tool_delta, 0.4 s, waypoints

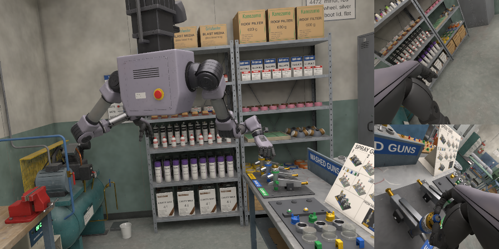R 410 443 1639, -1 100 2, 35 3 -94, 7, tips 14 31 108, 22 61 110, 5 44 63, -12 43 56, -28 39 52. L -277 301 1836, 0 100 0, -43 0 -90, 96, tips 15 12 123, 26 -105 124, 5 -106 125, -16 -106 122, -40 -102 103. Base. Camera 583, -1 13 99, 100 8 0

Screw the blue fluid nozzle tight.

R501499500500500493501t500499500i500501500m500500500r500499501l500500500 L500500500 B500500500
